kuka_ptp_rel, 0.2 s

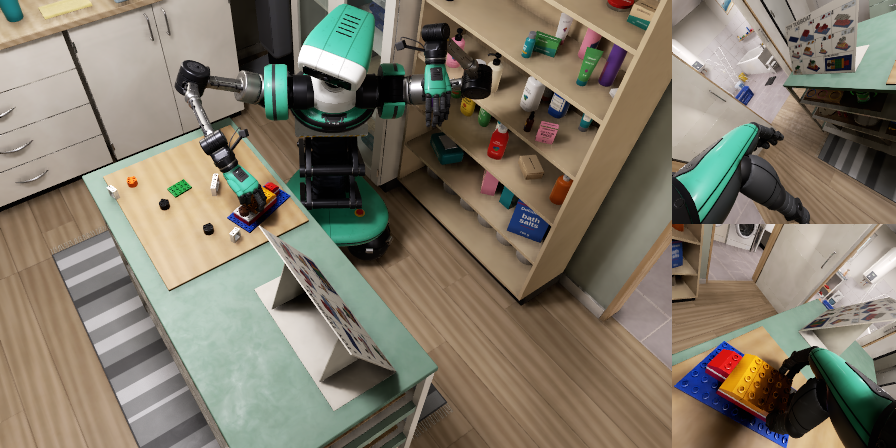R joints -6 120 34 95 137 -58 -34, 575 -263 68, 0 1 -100, 65 76 1, 57, tips 14 9 124, 24 82 125, 6 81 125, -10 43 56, -22 42 51. L joints 156 61 -70 105 100 -115 46, 420 276 277, 1 0 -100, -100 0 -1, 96, tips 15 12 123, 21 -106 124, 4 -106 125, -13 -107 122, -28 -104 102. Torso joints 76. Base. Camera 1761 -91 1412, -63 5 -78, 6 100 1

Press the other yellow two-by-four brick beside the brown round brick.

R: PTP_REL {A1 -0.88, A2 -0.27, A3 -0.23, A4 0.36, A5 -0.27, A6 1.00, A7 -0.29}
R: GRIP(42.6)
L: PTP_REL {A1 -0.07, A2 -0.12, A3 -0.08, A4 -0.15, A5 -0.11, A6 0.07, A7 -0.07}
